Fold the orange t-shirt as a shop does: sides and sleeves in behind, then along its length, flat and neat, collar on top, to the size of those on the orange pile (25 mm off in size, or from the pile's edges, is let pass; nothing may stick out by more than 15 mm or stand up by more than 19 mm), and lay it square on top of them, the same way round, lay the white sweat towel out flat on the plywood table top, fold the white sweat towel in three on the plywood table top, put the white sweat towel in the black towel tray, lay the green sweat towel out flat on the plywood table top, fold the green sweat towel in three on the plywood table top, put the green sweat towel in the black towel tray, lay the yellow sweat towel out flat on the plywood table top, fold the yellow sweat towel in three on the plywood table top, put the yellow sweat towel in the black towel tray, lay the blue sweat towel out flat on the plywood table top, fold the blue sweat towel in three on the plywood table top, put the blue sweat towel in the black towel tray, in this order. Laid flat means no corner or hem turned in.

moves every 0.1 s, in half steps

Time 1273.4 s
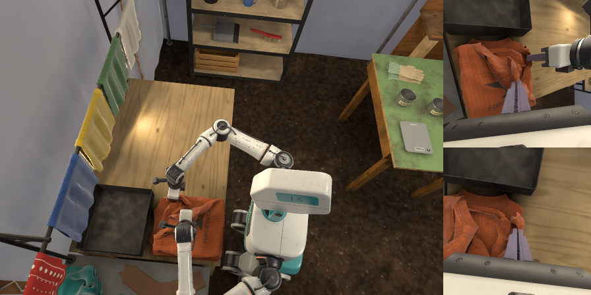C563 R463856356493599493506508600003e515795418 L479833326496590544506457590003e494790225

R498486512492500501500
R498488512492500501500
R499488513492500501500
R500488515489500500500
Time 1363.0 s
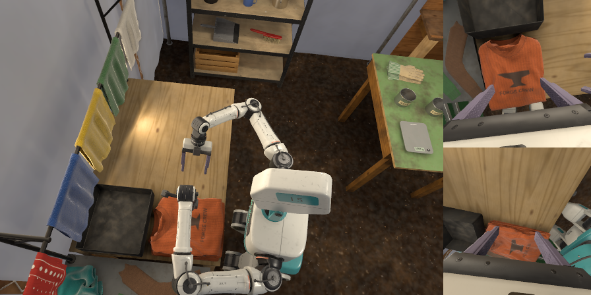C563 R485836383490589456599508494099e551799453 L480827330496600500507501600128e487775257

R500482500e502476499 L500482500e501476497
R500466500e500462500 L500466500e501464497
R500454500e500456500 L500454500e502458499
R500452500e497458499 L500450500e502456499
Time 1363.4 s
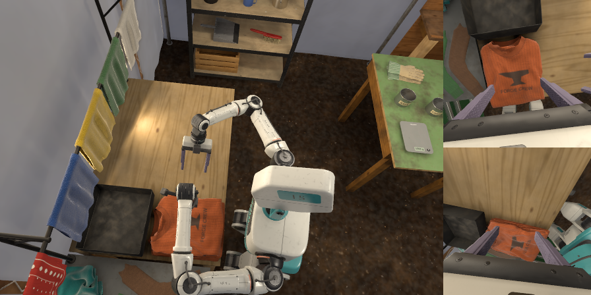C563 R485830383490589456599508494099e552791453 L480820330496600500507501600128e487768257

R500456500e497460499 L500456500e500458500
R500468500e500462500 L501468502e497462499
R500486500e503476501 L500486500
Re503494501
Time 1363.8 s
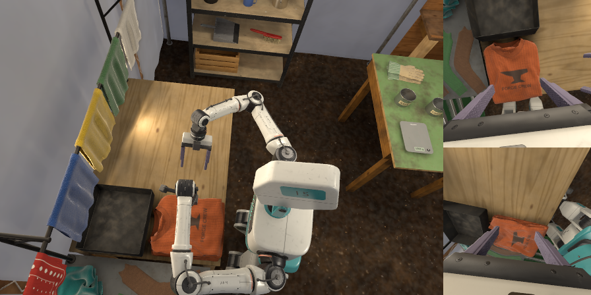C563 R485823383490589456599508494099e552784453 L480813330496600500507501600128e487761257

hold
hold
hold
R498496501501502504500 L496500501499506503497
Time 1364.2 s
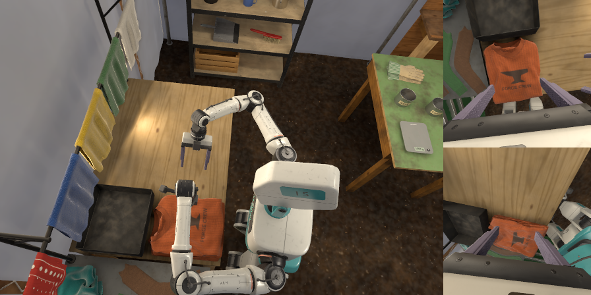C563 R485823383490589456599508494099e552784453 L480813330496600500507501600128e487761257

R494494502500502506497 L492500501498514505493
R493492503501502508500 L492500501499520507500
R492494501500502511500 L492500501497520508488
R489492500500502511500 L489500500496522506500
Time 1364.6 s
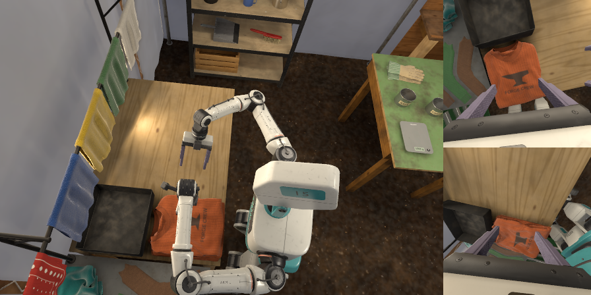C563 R483821384483589457599515492096e554784454 L479813330492600499519503598116e487761257

R490492502500502511493 L487498501497524508495
R490490502501504513500 L487498501497524508500
R488490503501504513497 L487498501495526509494
R488490503501504513500 L486498502495528509500
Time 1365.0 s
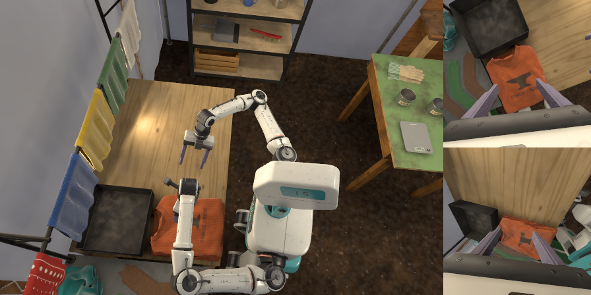C563 R481819384475587458597523490086e556784454 L476812330486599497537508593105e487761258

R486490502502504514496 L485500500496528510494
R487490501502504514500 L483498500496530510500
R486490502502504514496 L483498500496532510493
R484490502502504514500 L483498500496532510500
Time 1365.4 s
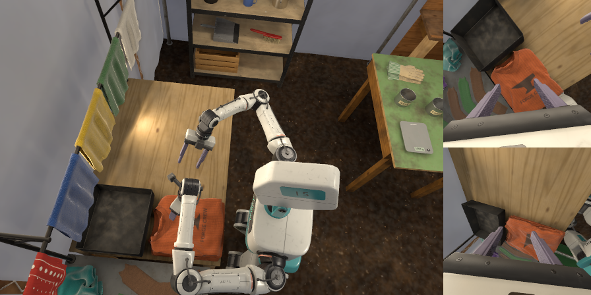C563 R478817385464584460593534487078e559784455 L472812330478597498556514581092e487760258

R483490500500504515495 L481498501494532511493
R483488500500504517500 L478496500494532511500
R484488502500504517496 L481496501494534511494
R483488500502502516500 L478498500494534513500
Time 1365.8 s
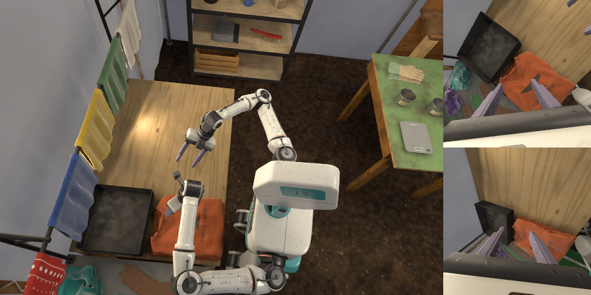C563 R474815385453579462588545485069e561784456 L468812330469595500573523564079e487761256

R481488501502502516497 L478498500497534514496
R480490499502502514500 L478496500500532517500
R480490497502500514497 L476494499503530523495
R481488495502498514500 L476496499503528525500
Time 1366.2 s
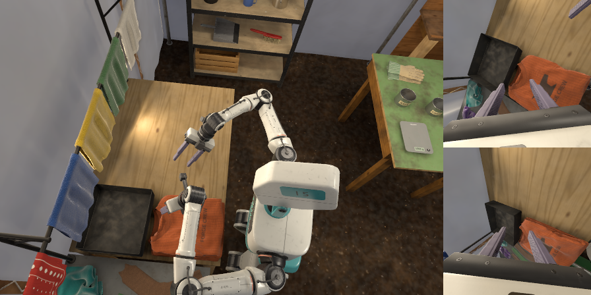C563 R470813385444574463582555485063e562785457 L463811330458590508582535545070e488762250

R481488495501498513497 L477496496505528522496
R478488494501500513500 L477494496505530522500
R477490490502500514497 L476492495503528525496
R478490489502500514500 L476494495503528523500
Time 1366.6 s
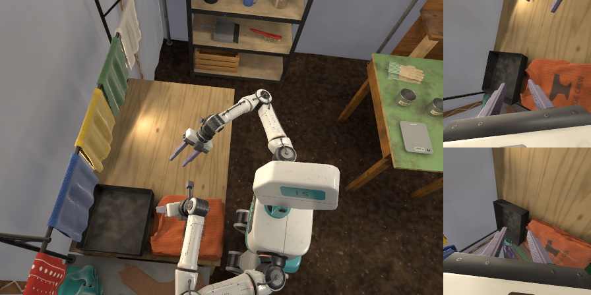C563 R465810383437568463576563486057e561786456 L458809329445581521583548528062e489765241

R478490489501500513500 L476494495505528522496
R478490487503500512500 L476492495504526520500
R479492485503500512495 L476492495504526520497
R480492487501498513500 L476492495504526520500e521516451
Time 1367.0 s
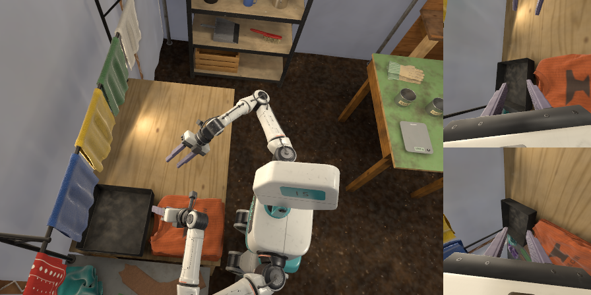C563 R461808380431563464570570487052e559786455 L453808328439571535578561512055e492770230

R480490487501498513500 L477492492504524520497
R481490486502500510500 L478490494503522518500
R482492483502500510496e488496496 L478494494503522518497
R481492486502500510500 L481494495502522516500
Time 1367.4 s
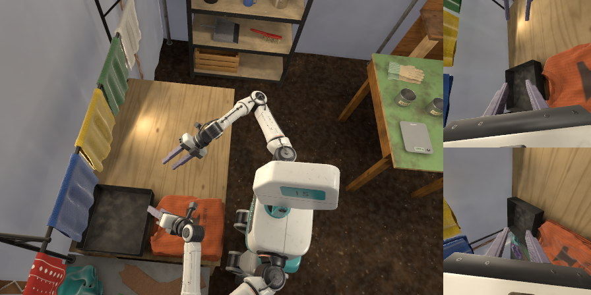C563 R456806377426557464564576488048e556786455 L448806327437561548570572501049e497774220

R482490488502500510500 L483492494504520516497
R483494490501500508500 L481492495503518514500
R485496489501500508496 L481494495503516514500
R485494489499500509500 L483494496503516512500
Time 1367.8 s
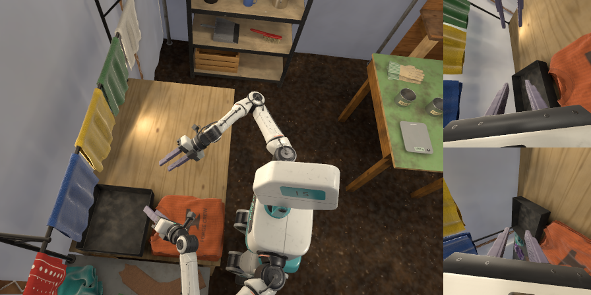C563 R453805375422552465559580489044e553787453 L444805326438553558561579493046e501778214

R489494489500498506500 L488494496502514510500
R493496494 L492496497500508506500
R497498499501500502500
hold
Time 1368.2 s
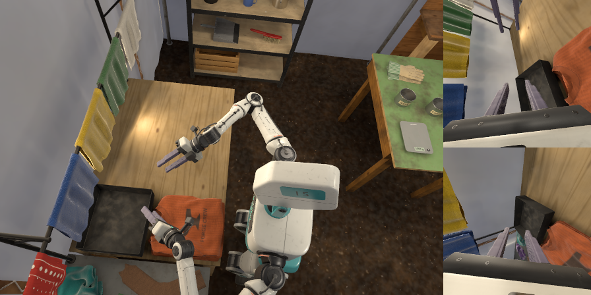C563 R451804373421550464556582490044e552787453 L442804325440550562556582489046e503779211

L500500500
B499500500
B490500500
B475500500
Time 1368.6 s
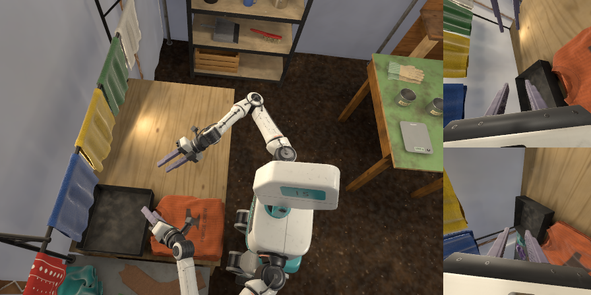C563 R452804373421550464557582490044e553787453 L443804325440550562557582490046e504779211

B461500501
L508494499501500502500 B453500501
L502498499 B454500501
B464500500
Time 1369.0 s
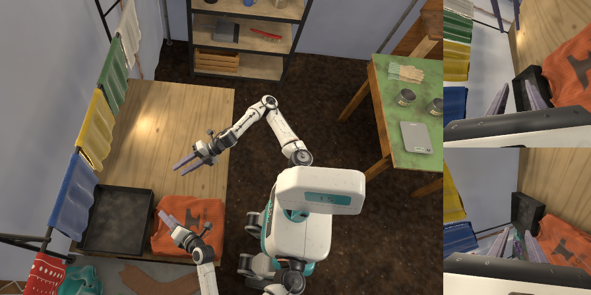C563 R471804369421550464556582490044e571787449 L462804321439549562556582490046e523779207

B481500500
B496500498
B501500493
B500500486
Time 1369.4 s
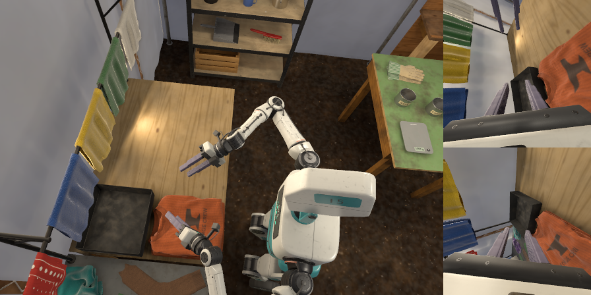C563 R475804369421550465556582490044e577787448 L466804321440549563556582489046e527779207

B498500479
L503498501 B497500472
R499502503 B496500465
L501500502 B495500458
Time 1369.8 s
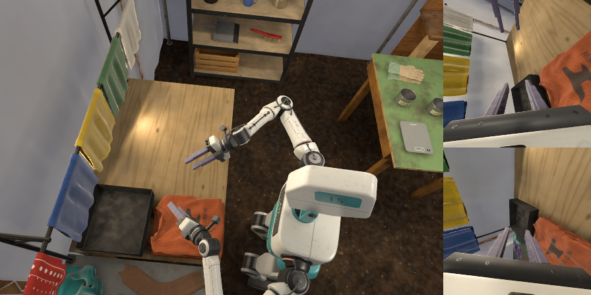C563 R481804380418550472555582485044e589787450 L468804333445549568555582485046e519779214

B494500452
L501500502 B493500447
B492501442
B492501436
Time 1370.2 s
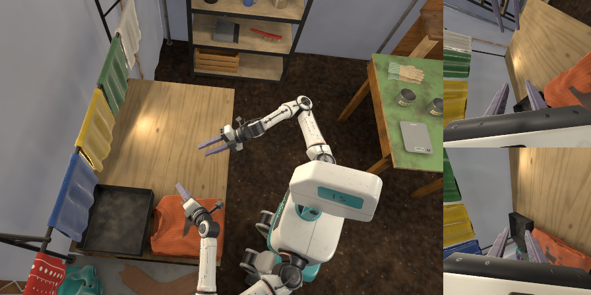C563 R496804398415550485552582476044e614787451 L476804354457549575552582476046e507779228

B492501432
R501500502 B492500428
L501500502 B491500425
B491501422
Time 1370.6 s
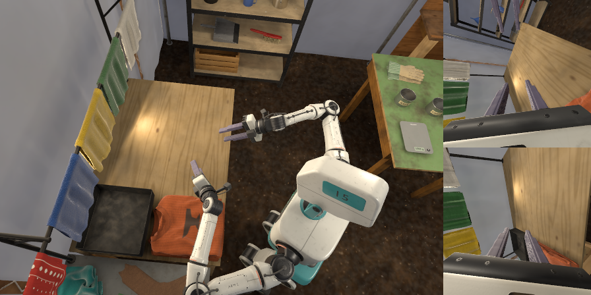C563 R520804420413550504546582466044e646787445 L491804381474549583546582466046e494779251

B491501419
B490501417
L500500500500502500500 B490500416
R502498499 L502498499 B490501416
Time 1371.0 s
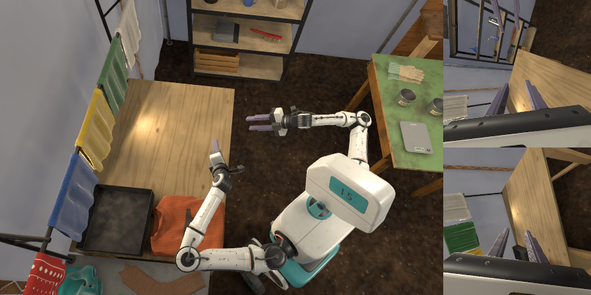C563 R553804437417550525536582455044e682787430 L515804407496549587536582455046e486779280

B490501417
B490501417
B491501418
B491501420
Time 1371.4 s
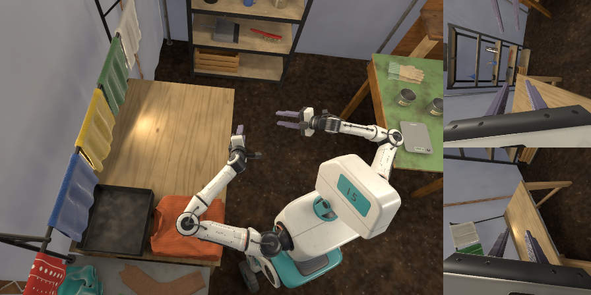C563 R589804445426550545523582448044e712787407 L544804426518549585523582447046e485779311

B491500423
B491500426
B492500430
B492501434
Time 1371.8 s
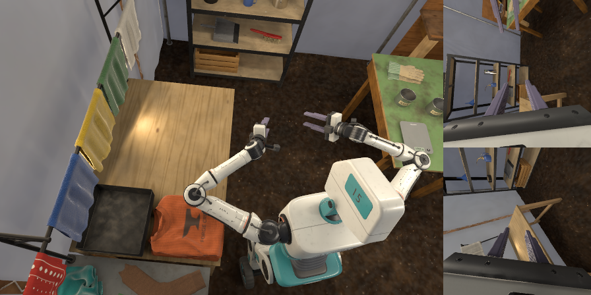C563 R623804445438550561511582444044e734787380 L575804436537549579510582444046e491779338

L497500499 B493501438
B493500443
B494500449
R498502501 B495500455
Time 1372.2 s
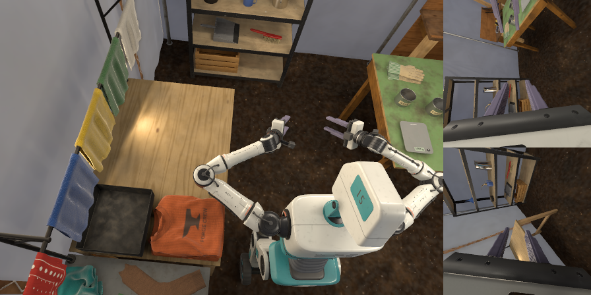C563 R648804440449550571501582443044e746787356 L599804439550549571500582443046e499779357

B495500462
B496500468
L497500499 B497500475
B498500481
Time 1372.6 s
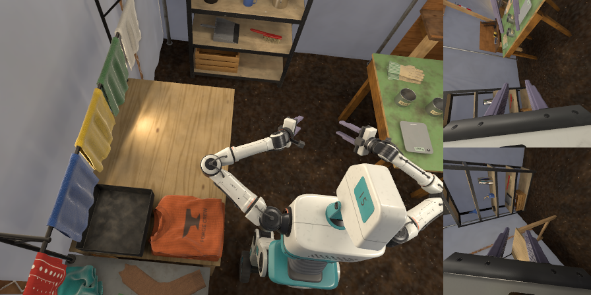C563 R662804434457550575495582443044e751787342 L613804439557549566495582443046e505779367

R498500501 L498500501500498500500 B499500488
L498500501
R498500501 B503500500
B509500501
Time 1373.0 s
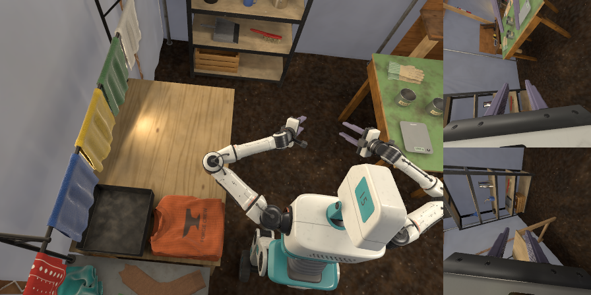C563 R664804434458550576494582443044e752787339 L616804439557549565494582443046e507779370

B517500501
B524500500
L501502502 B530500500
B536500501
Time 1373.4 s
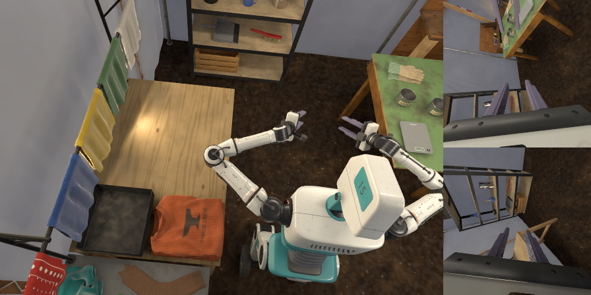C563 R665804443458550576494582443044e753787349 L617804449557549565494582443046e508779379

B542500501
B547500501
B552500501
B556500501
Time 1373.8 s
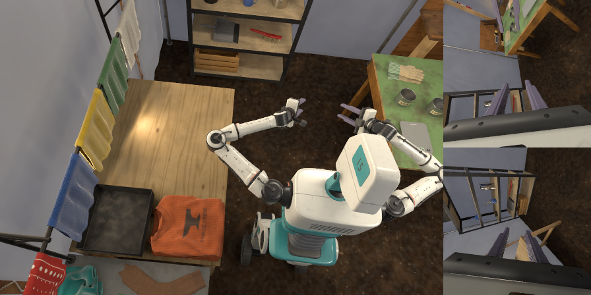C563 R667804463458550576495582443044e755787370 L618804469557549566494582443046e510779398

B561500501
B564501502
B567501502
B569500502
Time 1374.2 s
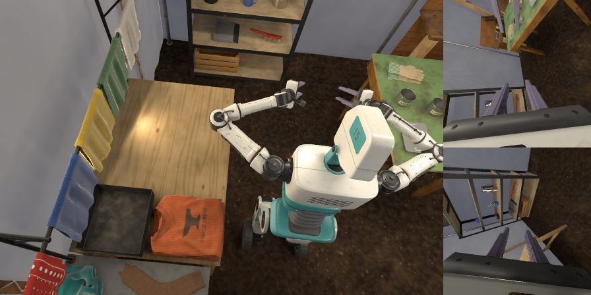C563 R669804491458550576495582443044e757787398 L621804496557549566494582443046e512779425

B571500502
B573500502
B573500501
B572500501
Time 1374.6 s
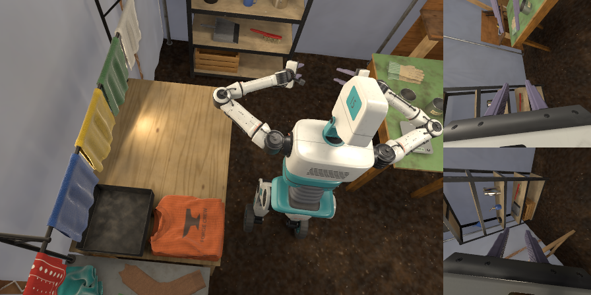C563 R672804523457550575495582443044e761787430 L623804528556549566495582443046e515779456

B571500502
B570500502
B568500501
B565500501
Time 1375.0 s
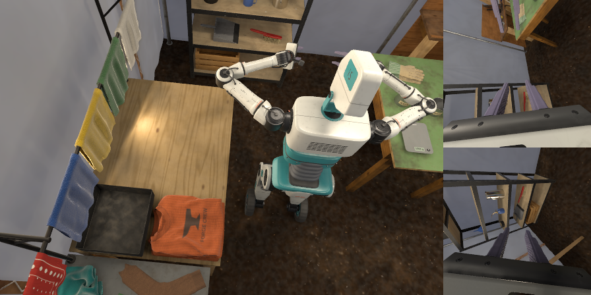C563 R674804554457550575495582443044e763787461 L626804558556550566495582443046e518779486

B561500502
B557500502
B553500501
B548500501
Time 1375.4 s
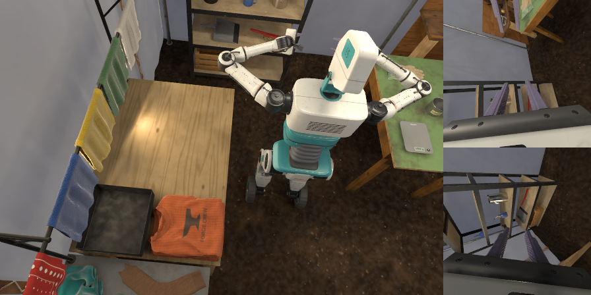C563 R676804579457550575496582443044e766787487 L628804583556550567495582443046e520779511

B542500501
B537500501
B531500501
B524500500
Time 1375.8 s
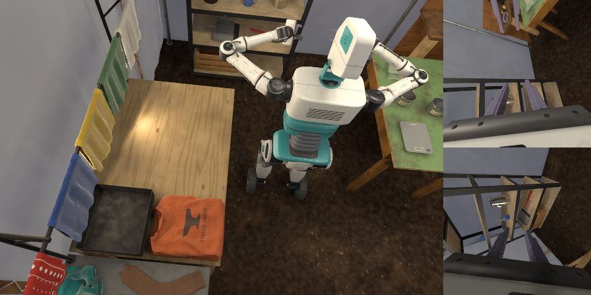C563 R677804596456550575496582443044e767787504 L629804600556550567495582443046e522779527

B517500500
B511500500
hold
B502500504
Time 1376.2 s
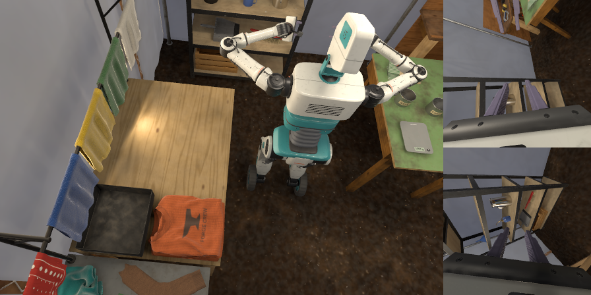C563 R678804601456550575496582443044e768787509 L629804605556550567495582443046e522779532

B502500510
B504500517
B507500523
R498500501 B509500530
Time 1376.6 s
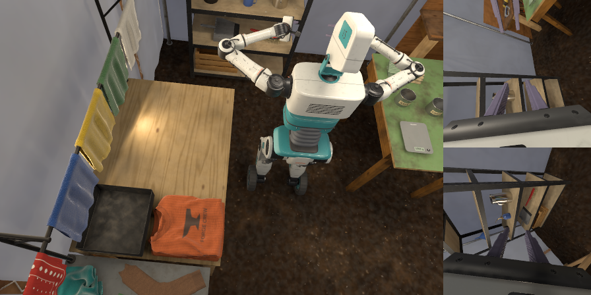C563 R672804604453550573498582443044e766787516 L623804606552549569498582443046e519779529

L498500501 B510501537
B511501544
B513501549
R498500501 B515500554
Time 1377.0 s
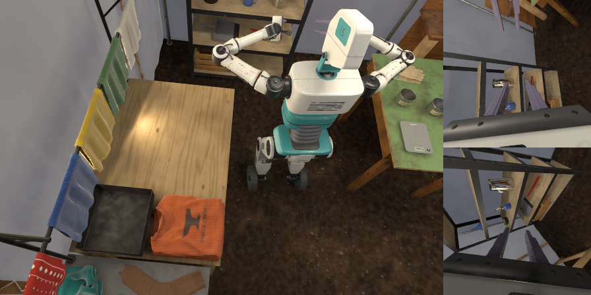C563 R653804612444550566506582443044e758787537 L604804607543549576506582443046e512779517

B516500559
B517501565
L497500499 B518502569
B519502573
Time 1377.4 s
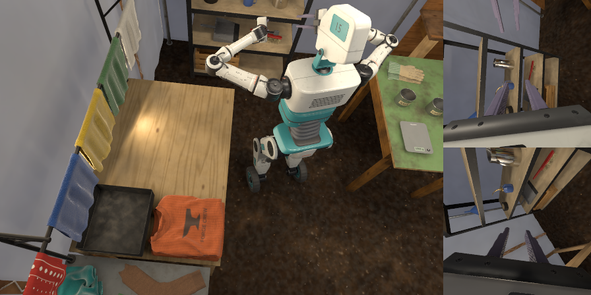C563 R624804619432550554517582445044e741787566 L577804606528549582516582445046e504779499

B520501576
B521501579
B522501581
R497500499 B522502582
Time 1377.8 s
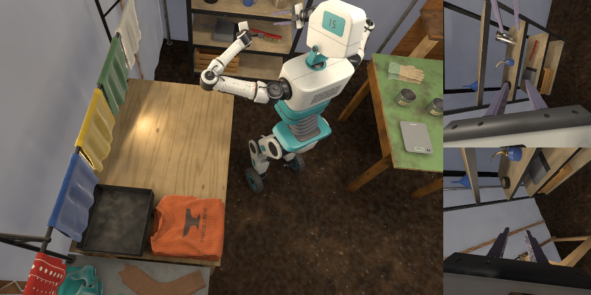C563 R587804621421550537529582451044e713787597 L545804596508549587529582451046e499779475

B522502583
B522502584
B522502585
B522502584
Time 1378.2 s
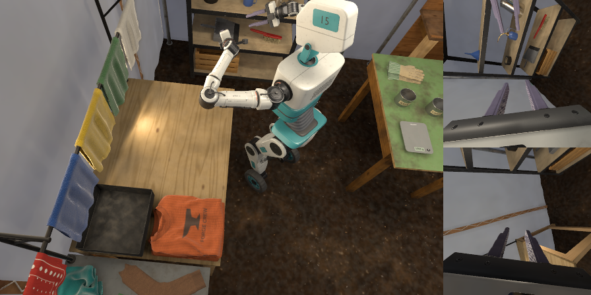C563 R549804612415550516541582460044e677787621 L514804577485549586540582460046e500779449

B522501582
B522501580
B521501578
B520502576
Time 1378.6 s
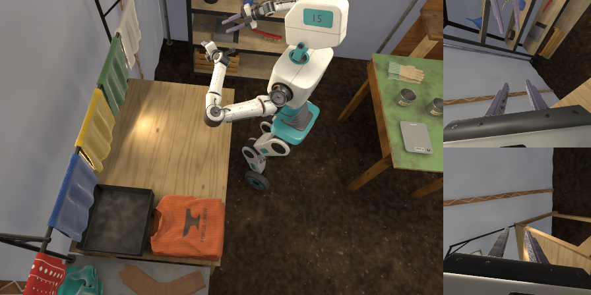C563 R515804595414550494549582471044e637787635 L490804553465549580549582471046e507779425

B519502572
B518501568
B517501563
B515501559
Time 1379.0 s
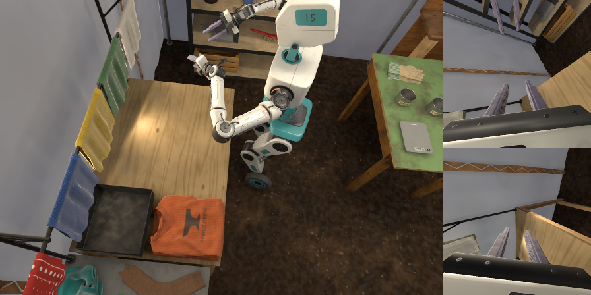C563 R490804574417550476554582482044e601787638 L474804528449549571554582481046e518779406

R501500502 B514501553
L500500500 B512500548
B511500542
L501500502 B510500535
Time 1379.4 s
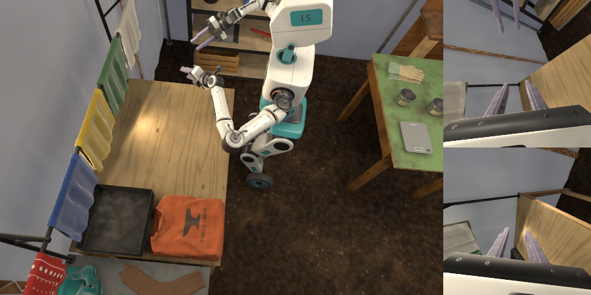C563 R475804556421550464556582490044e576787636 L466804508439549562556582490046e528779395

B508500529
R501500502 L501500502 B506500522
R503498501 B504500515
R503498503 L501500502 B502500508
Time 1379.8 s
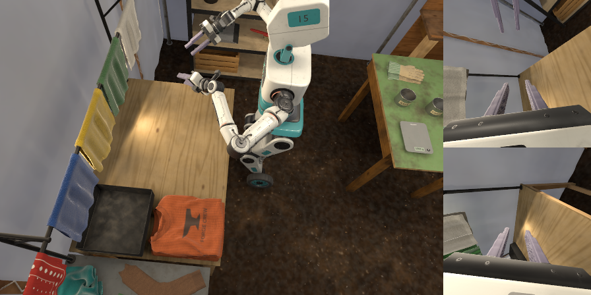C563 R469804548424550459557582494044e564787634 L464804499435549558557582494046e533779390

R501500502
hold
R500500500
hold
hold
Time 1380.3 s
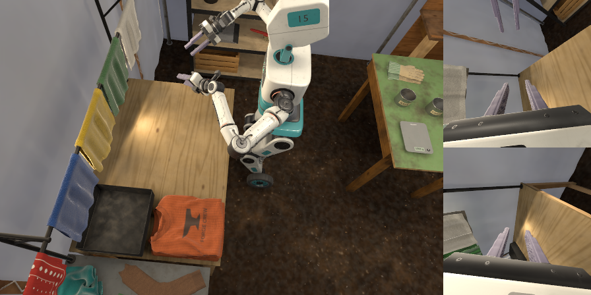C563 R469804547424550458557582494044e564788634 L464804498435549557557582494046e533779390

R487498490500500506500 L488498492500500506500
R473496481501498513500 L475496482501498513497
R464496476500498517500 L468496474502498516500
R462492476501498519500 L467494472501498519500
